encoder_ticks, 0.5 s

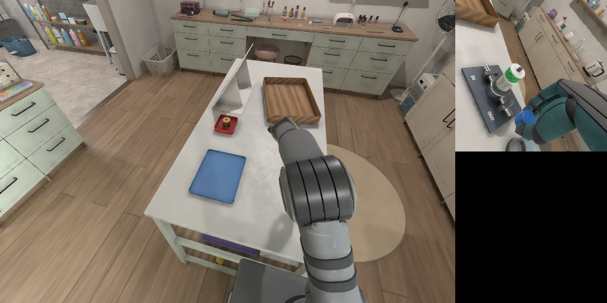R joints -43 34 -32 94 -25 47 88, 544 62 981, 0 0 -100, 58 -81 0, 16, tips 13 25 104, 17 54 105, 3 54 105. Torso joints 584. Base. Head 16 48. Camera 15 181 1555, 64 18 -74, 27 -96 0
1554,2429,1688,3122,1760,2582,3053,16,13,25,104,17,54,105,3,54,105,584,0,0,2048,2229,2594

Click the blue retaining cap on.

1788,2651,1745,2736,1868,2675,2900,1,16,51,93,17,37,98,4,45,101,584,0,0,2048,2229,2594
